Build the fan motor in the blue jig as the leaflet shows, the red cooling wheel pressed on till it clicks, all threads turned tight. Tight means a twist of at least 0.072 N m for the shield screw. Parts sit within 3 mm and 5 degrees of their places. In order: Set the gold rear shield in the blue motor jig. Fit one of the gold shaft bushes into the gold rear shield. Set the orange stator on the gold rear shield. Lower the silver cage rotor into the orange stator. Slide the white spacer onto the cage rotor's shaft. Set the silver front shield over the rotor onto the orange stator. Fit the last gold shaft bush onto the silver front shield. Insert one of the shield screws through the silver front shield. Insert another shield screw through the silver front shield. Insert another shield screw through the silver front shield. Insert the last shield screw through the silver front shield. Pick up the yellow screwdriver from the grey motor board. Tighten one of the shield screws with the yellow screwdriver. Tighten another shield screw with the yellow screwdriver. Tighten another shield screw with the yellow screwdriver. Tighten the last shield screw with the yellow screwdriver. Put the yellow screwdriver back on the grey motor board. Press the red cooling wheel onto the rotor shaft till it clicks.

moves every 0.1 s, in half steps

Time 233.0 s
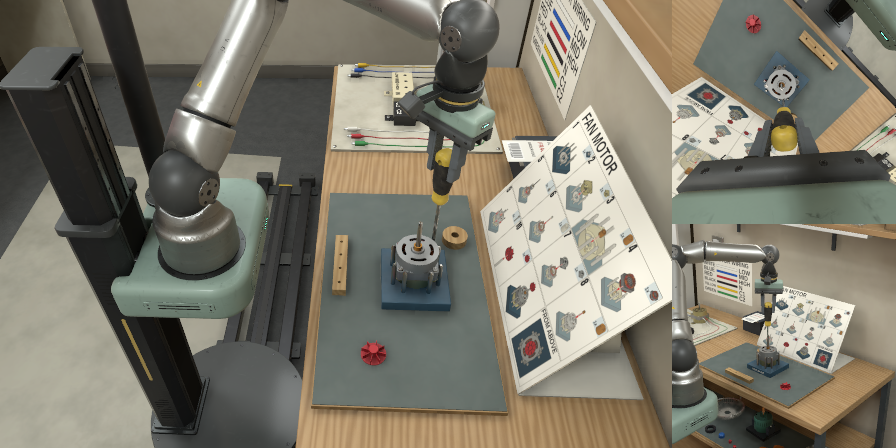C544 R539638422498600500444498583031e476582484

R499504504497612501500e542562538
R499504504497610501500
R501504504497610501500
R501504503499608502500
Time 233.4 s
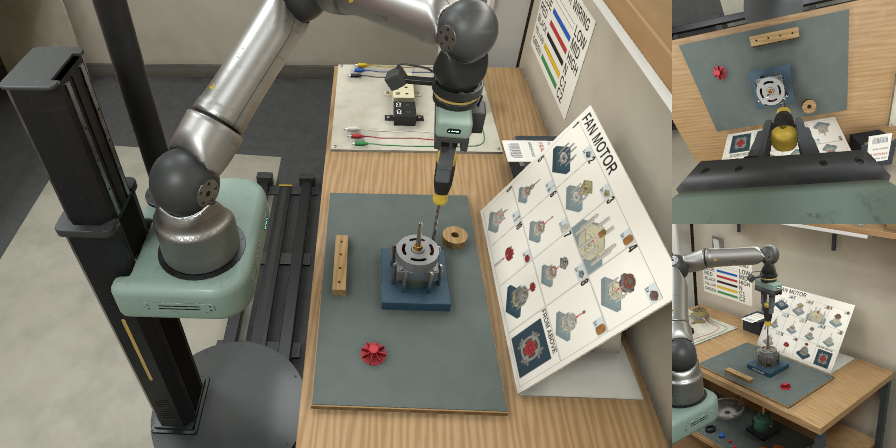C544 R539638423498600502524499597031e484594491

R501504503499596502500e534554517
R501504503499576502500
R499504502499544502500
hold
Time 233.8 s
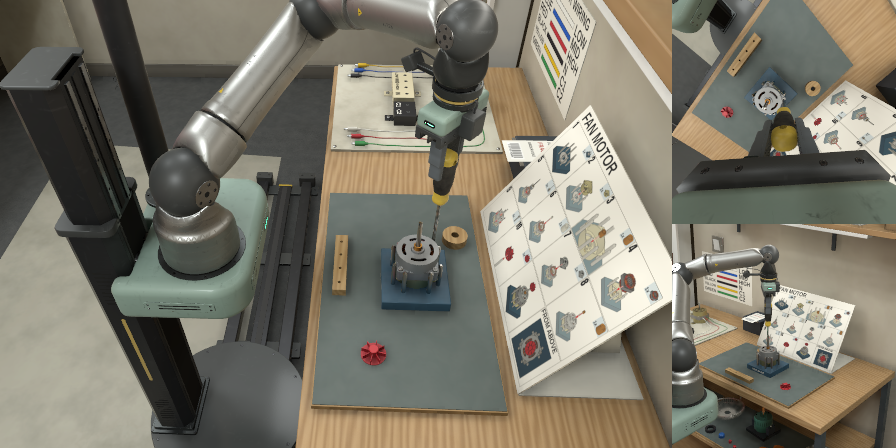C544 R539638423499600502572499570031e489602493

hold
hold
R500498500499494502500
R500492500499486502500
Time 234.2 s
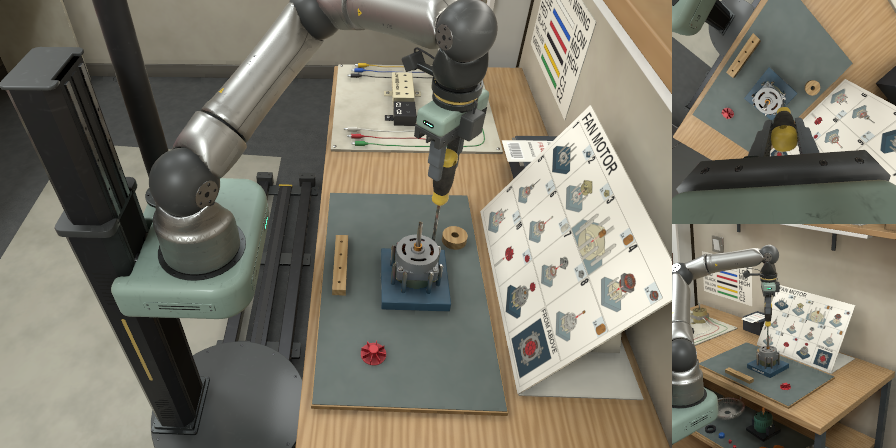C544 R539638423499600502571499571031e489602493

R498490499500474500500
R498496499500458500500
R498500499500430500500
R499498497500404500500e471456487
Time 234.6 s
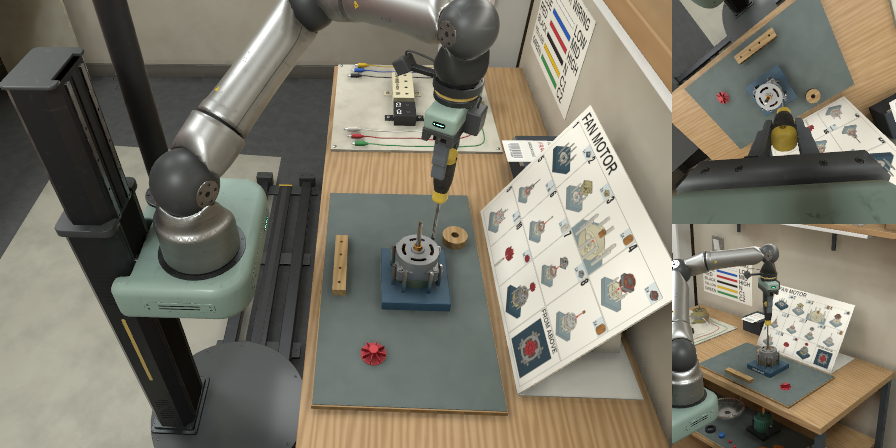C544 R539637423498600501542500591031e486597492

R499498497500394500500
R501500496500392500500
R501500496502392501500
R501498498502392501500
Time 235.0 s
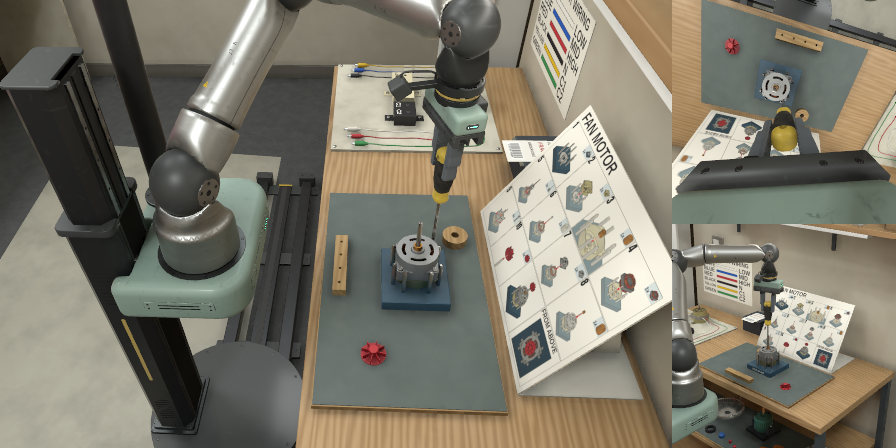C544 R539637422497600500462499593031e478585486

R501498498503392499500e463452466
R503500499501392498500
R503500499500392500500
R503498499500392500500
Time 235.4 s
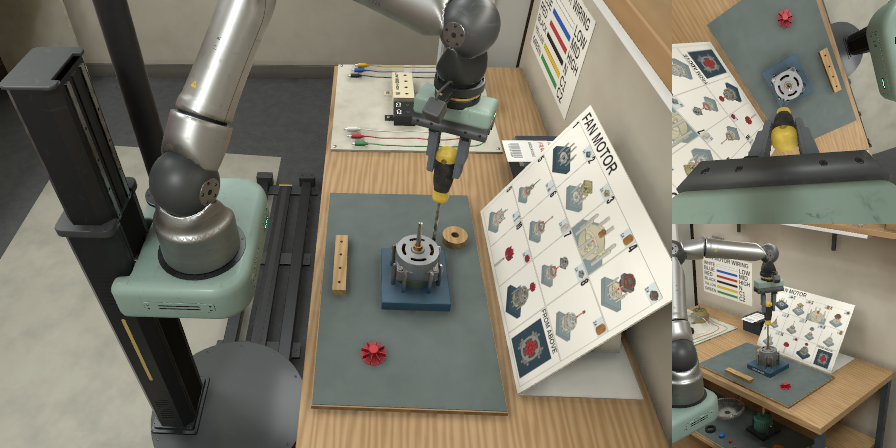C544 R540637422498600498406498534031e469574478

R504498499502392501500
R504500501502394501500
R502500501500394500500e469466444
R502500501500392500500
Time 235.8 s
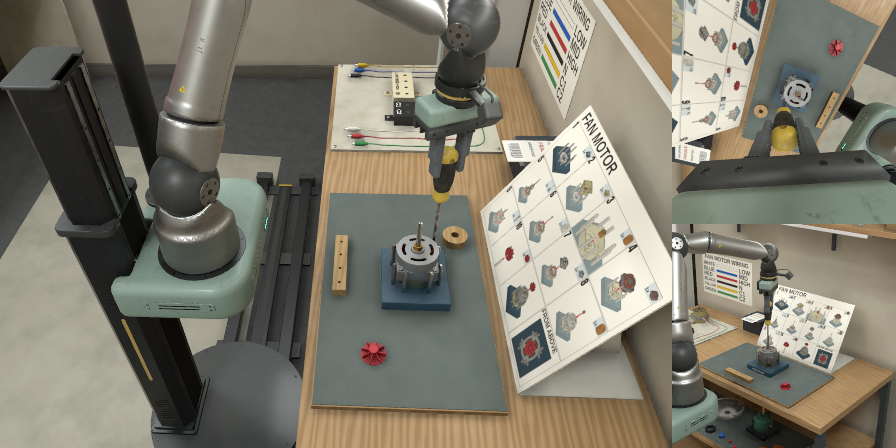C544 R540637422499600498407498463031e462565465

R503500503502392501500
R502498501502392501500e477478445
R499498502500392500500
R501500504500392500500
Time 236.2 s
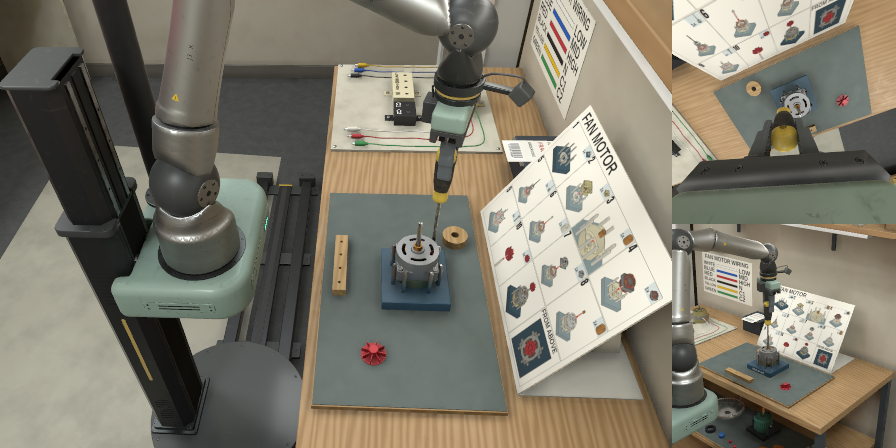C544 R541637422501600498475498403031e457560452

R501500504502394501500
R501498503502394501500e492494474
R499498502500392500500
R497500503500392500500
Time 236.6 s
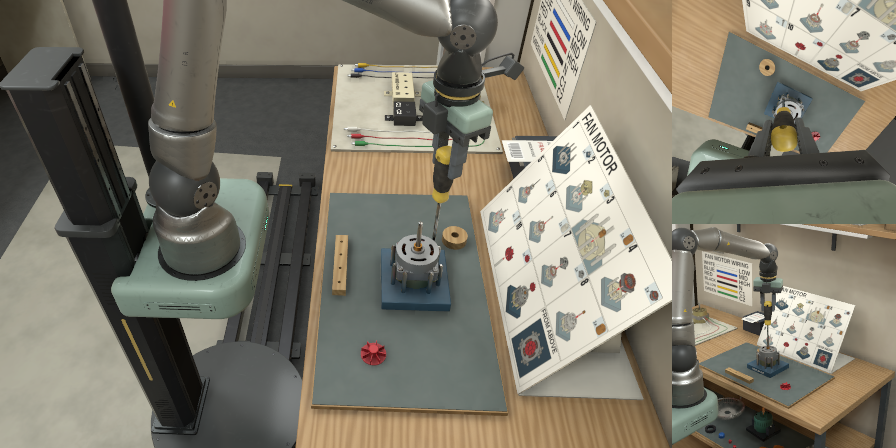C544 R541637423501600500555499416031e455558445

R497500503502392501500
R497500501502392501500
R497500501501392498500e498498493
R497500501501392498500
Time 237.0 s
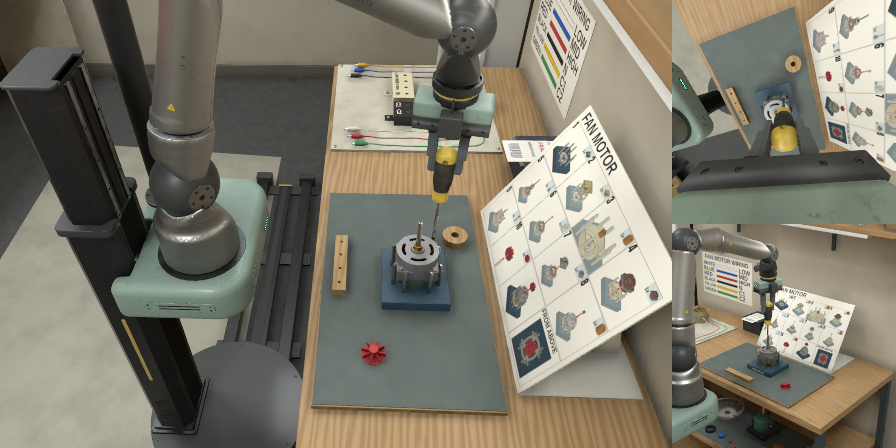C544 R540637423501600501599499484031e454557442

R497498501500392500500
R497498497500396500500
R496500499500408500500
R498500499500426500500
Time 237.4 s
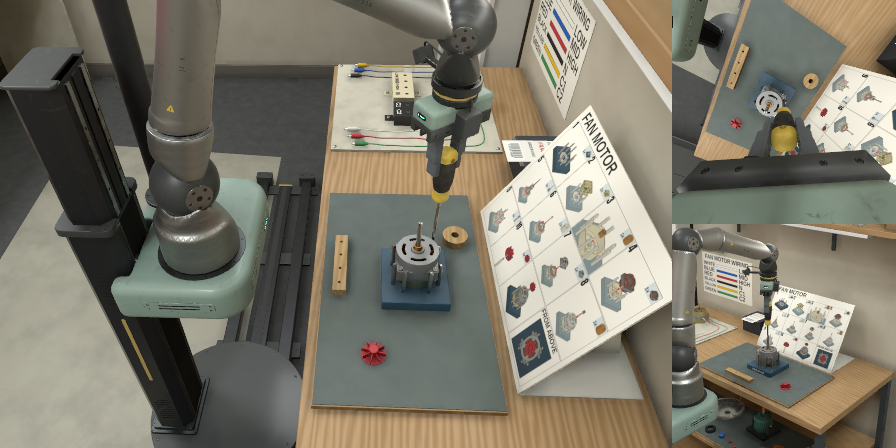C544 R539637423499600502582500558031e453557440

R500500500502458501500
R500500500502486501500
hold
hold
R501500498
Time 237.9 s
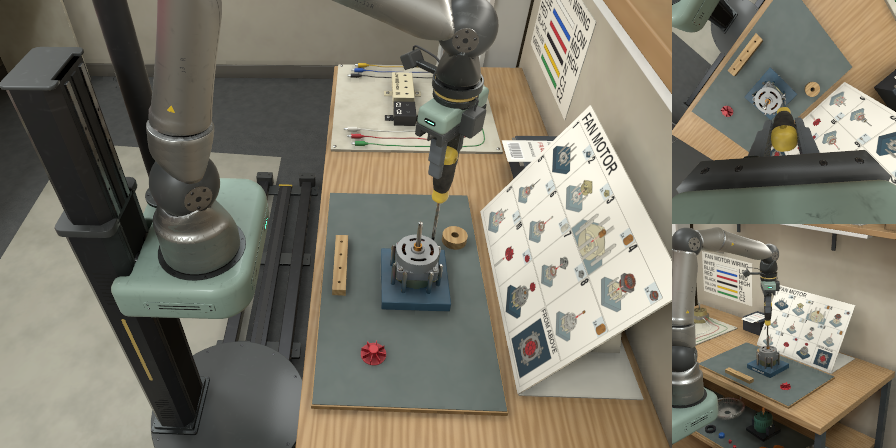C544 R539637423499600502569499572031e454557440

R501502498
R501506498
R500508500498502499500
R500506500498518499500
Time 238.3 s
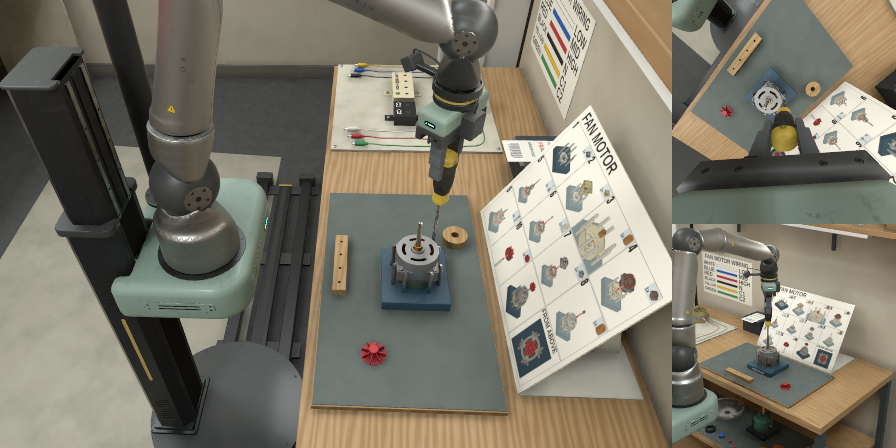C544 R539638423499600502570499572031e454557440

R500504500500540500500
R502504501499572502500
R504504501497600501500e503502514
R502504501498612499500
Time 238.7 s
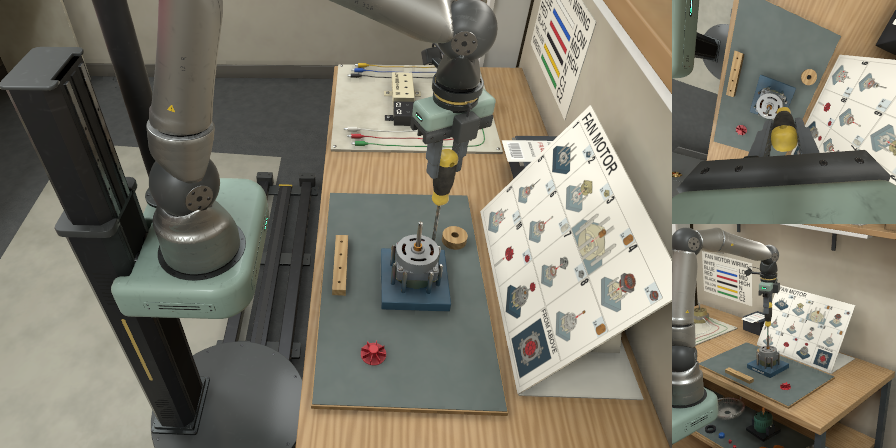C544 R540638423500600502596500528031e454557441

R503504499498614499500
R503504499500612500500e505504517
R504504499500612500500
R504504499497612501500
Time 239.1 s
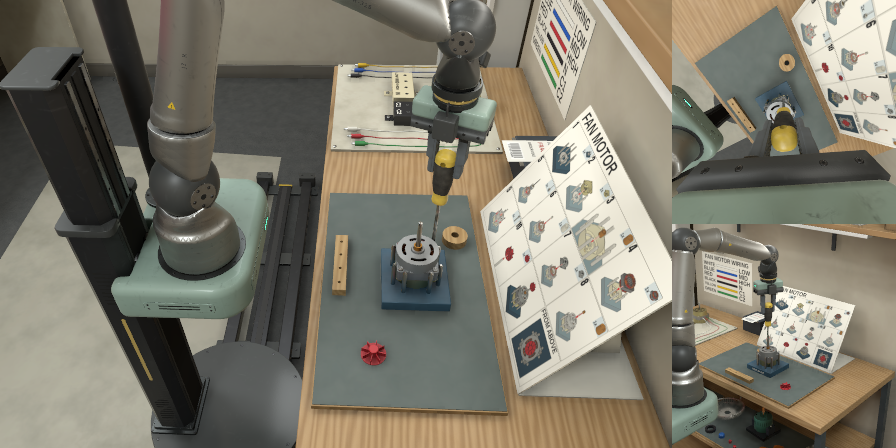C544 R540638423501600501584499446031e454558444

R503504497498614499500
R501504496498614499500e507504528
R501504496498612499500
R501504496498612499500e513512541
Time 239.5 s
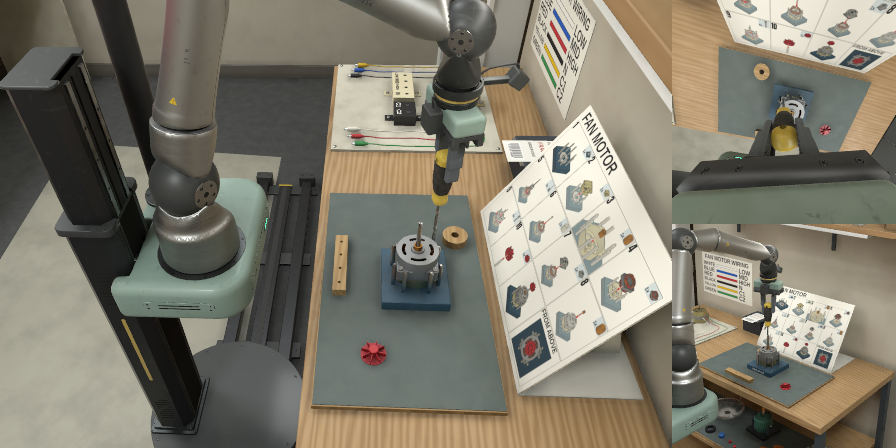C544 R541638422501600499515499401031e456559449

R501504496498614499500
R501504496498614499500
R501504498497614501500e523522559
R499504497496612499500
